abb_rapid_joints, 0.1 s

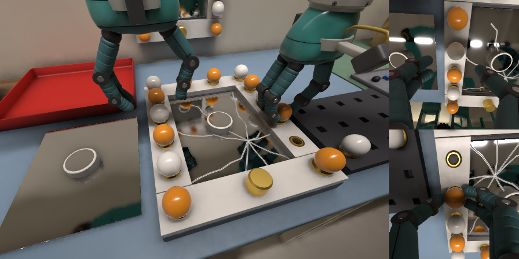R joints 59 61 -55 119 -108 90 150, 389 -205 59, 0 0 -100, -11 99 0, 27, tips 0 -22 146, 12 22 147, -12 22 147. L joints 91 36 -78 103 -96 83 2, 405 14 101, 0 0 -100, 10 -99 0, 64, tips 0 41 146, 12 -40 147, -12 -40 147. Torso joints 470. Base. Head -9 46. Camera 187 -13 242, 69 -11 -72, -16 -99 0
T_ROB_R: MoveAbsJ [59.4,60.7,-55.4,118.6,-107.8,90.3,150.4], vmax, fine, tool0;
T_ROB_R: g_MoveTo 26.8;
T_ROB_R: Set_thumb [0.0,-22.2,145.5];
T_ROB_R: Set_index [11.5,21.5,146.9];
T_ROB_R: Set_middle [-11.5,21.9,147.2];
T_ROB_L: MoveAbsJ [91.1,36.0,-78.4,102.9,-96.0,83.4,1.9], vmax, fine, tool0;
T_ROB_L: g_MoveTo 63.6;
T_ROB_L: Set_thumb [0.0,40.9,145.8];
T_ROB_L: Set_index [11.5,-39.8,146.6];
T_ROB_L: Set_middle [-11.5,-39.8,146.6];
Set_torso [470.4];
Set_base [0.0,0.0,0.0];
Set_head [-9.2,45.8];

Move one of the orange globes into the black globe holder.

T_ROB_R: MoveAbsJ [59.3,60.8,-55.5,118.6,-107.9,90.2,150.3], vmax, fine, tool0;
T_ROB_R: g_MoveTo 8.8;
T_ROB_R: Set_thumb [0.0,4.8,131.5];
T_ROB_R: Set_index [11.5,0.9,137.9];
T_ROB_R: Set_middle [-11.5,-0.1,137.2];
T_ROB_L: g_MoveTo 64.2;
T_ROB_L: Set_thumb [0.0,40.6,145.8];
T_ROB_L: Set_index [11.5,-40.1,146.7];
T_ROB_L: Set_middle [-11.5,-40.1,146.7];
Set_base [-0.1,-0.1,0.0];
